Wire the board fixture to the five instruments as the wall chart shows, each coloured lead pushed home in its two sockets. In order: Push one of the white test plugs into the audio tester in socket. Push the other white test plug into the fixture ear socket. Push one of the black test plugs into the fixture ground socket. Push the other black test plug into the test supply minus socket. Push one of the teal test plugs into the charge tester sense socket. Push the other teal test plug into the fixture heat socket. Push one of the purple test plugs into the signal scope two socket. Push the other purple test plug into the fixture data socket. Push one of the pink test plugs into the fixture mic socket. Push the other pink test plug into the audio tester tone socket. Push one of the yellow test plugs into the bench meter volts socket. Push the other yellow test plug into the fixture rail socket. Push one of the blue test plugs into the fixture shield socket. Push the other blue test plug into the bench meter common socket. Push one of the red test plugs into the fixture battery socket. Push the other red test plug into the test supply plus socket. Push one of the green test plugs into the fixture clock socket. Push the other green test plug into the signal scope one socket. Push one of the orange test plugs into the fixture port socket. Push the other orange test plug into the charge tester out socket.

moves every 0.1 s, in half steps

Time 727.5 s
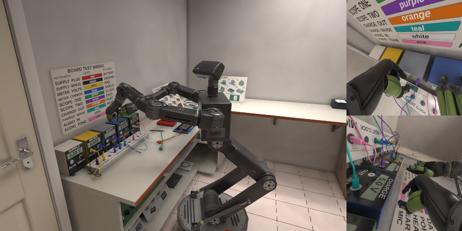C517 R402611611406533507488488401010t515529624i515565625m506544575r490540566l478539560e499582687 L403611581507599515590487542010t515471624i515436625m506457574r490460566l479461560e473578527

R502498496
hold
hold
hold
B494500492
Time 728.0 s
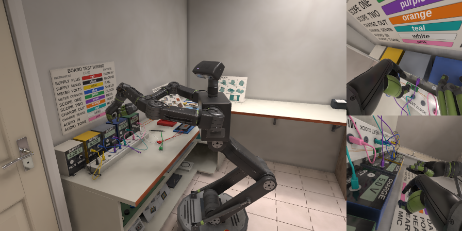C517 R403611611406533507488488401010t515529624i515565625m506544575r490540566l478539560e499582687 L403612581507599515590487542010t515471624i515436625m506457574r490460566l479461560e473578527

B483501476
B473502462
B470502459
B476501468
B488500485
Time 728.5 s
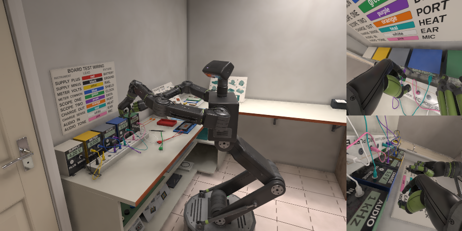C517 R423609629407532519476488404010t515529624i515565625m506544575r490540566l478539560e525582693 L419610599508599514594488531010t515471624i515436625m506457574r490460566l479461560e480578536

hold
hold
hold
hold
hold
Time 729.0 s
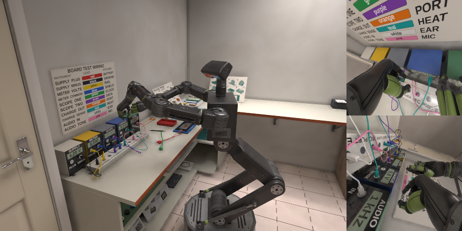C517 R420611629408533519476488404010t515529624i515565625m506544575r490540566l478539560e525582692 L417612598509599514594487531010t515471624i515436625m506457574r490460566l479461560e480578537

hold
hold
hold
hold
L513498498495508504500
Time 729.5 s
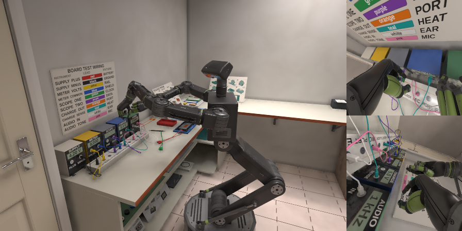C517 R420611629408533519476488404010t515529624i515565625m506544575r490540566l478539560e526582692 L417612598509599513594487531010t515471624i515436625m506457574r490460566l479461560e480578537

L525500497489516505500
L538504494482524509500
L549506496477530512500
L558508497477532512500
L559508496475532513500
